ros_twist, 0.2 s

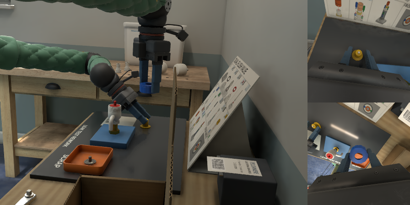R 723 -184 212, 0 0 -100, 47 -88 0, 50. L 730 55 44, 73 -20 -66, -27 -96 0, 38. Base. Camera 669 -1022 396, 8 96 -26, 100 -7 5

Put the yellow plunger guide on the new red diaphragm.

right_twist: {linear: {x: 0.000, y: 0.000, z: 0.000}, angular: {x: 0.00, y: 0.00, z: 0.00}}
right_gripper: {position: 0.040}
left_twist: {linear: {x: -0.001, y: 0.001, z: -0.036}, angular: {x: 0.00, y: 0.00, z: 0.00}}
left_gripper: {position: 0.038}
cmd_vel: {linear: {x: 0.000, y: 0.000}, angular: {z: 0.00}}
